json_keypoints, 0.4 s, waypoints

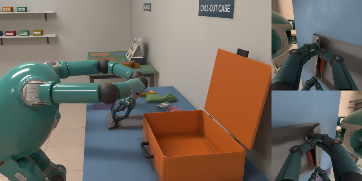R 450 -103 844, -59 -1 -81, -81 0 59, 0, tips 0 -6 146, 12 3 147, -12 4 146. L 451 44 841, -59 0 -81, 81 1 -59, 0, tips 0 5 145, 12 -6 146, -12 -6 147. Base. Camera 346 -1591 1419, 13 95 -27, 99 -14 -1
{"right": {"points": [520.7, -101.7, 940.7, 458.0, -102.5, 837.9, 441.8, -102.5, 849.7], "thumb": [0.0, -5.8, 145.9], "index": [11.5, 3.2, 146.7], "middle": [-11.5, 4.3, 146.2]}, "left": {"points": [522.2, 44.0, 937.4, 459.1, 43.8, 834.9, 443.0, 43.7, 846.7], "thumb": [0.0, 4.7, 145.4], "index": [11.5, -6.4, 145.9], "middle": [-11.5, -5.7, 146.7]}, "base": [0.0, 0.0, 0.000]}

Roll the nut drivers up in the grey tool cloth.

{"right": {"points": [521.0, -103.1, 943.6, 466.1, -103.8, 835.3, 435.7, -103.6, 857.2], "thumb": [0.0, -20.9, 145.2], "index": [11.5, 20.0, 146.5], "middle": [-11.5, 20.6, 146.6]}, "left": {"points": [522.7, 44.6, 940.8, 467.4, 44.9, 832.7, 436.8, 44.5, 854.9], "thumb": [0.0, 20.8, 144.8], "index": [11.5, -20.7, 146.2], "middle": [-11.5, -20.5, 146.1]}}
